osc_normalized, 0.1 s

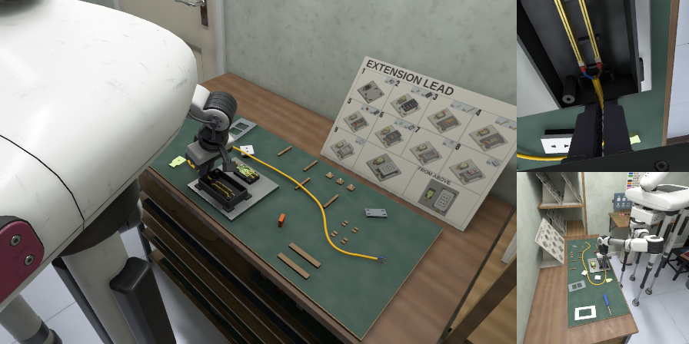R 579 21 46, 11 30 -95, -93 38 1, 4. Base. Camera -12 -348 636, 71 27 -65, 37 -93 2

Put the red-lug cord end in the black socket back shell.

[-0.001, -0.001, 0.003, 0.024, -0.008, -0.007, 1.00, 0.000, 0.000, 0.000]
